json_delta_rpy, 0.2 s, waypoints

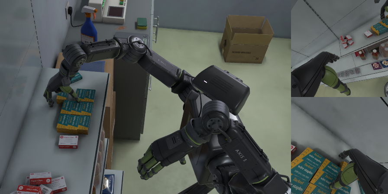R 577 -176 1282, -25 8 -97, 93 -26 -26, 92, tips 15 -6 124, 24 100 126, 7 100 125, -10 40 66, -21 39 60. L 330 276 1469, 0 0 -100, -100 0 0, 96, tips 15 12 123, 21 -106 124, 4 -106 125, -13 -107 122, -28 -104 102. Base. Camera 559 797 2302, -21 -67 -72, -97 22 8

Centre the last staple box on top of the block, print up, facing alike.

{"right": {"position": {"x": -16.3, "y": -41.2, "z": 0.1}, "rotation": {"roll": 0.0, "pitch": -0.2, "yaw": 0.0}, "grip": 0.94, "thumb": {"thumb_x": 0.1, "thumb_y": 0.9, "thumb_z": -0.1}, "index": {"index_x": 0.0, "index_y": -1.0, "index_z": 0.2}, "middle": {"middle_x": 0.0, "middle_y": -0.2, "middle_z": 0.0}, "ring": {"ring_x": 0.0, "ring_y": 0.0, "ring_z": 0.1}, "little": {"little_x": 0.2, "little_y": 0.0, "little_z": 0.0}}, "left": {"position": {"x": -2.1, "y": -2.4, "z": 1.0}, "rotation": {"roll": 0.1, "pitch": -0.1, "yaw": 0.0}}, "base": {"forward": -0.4, "left": -0.1, "turn_left": 0.0}}
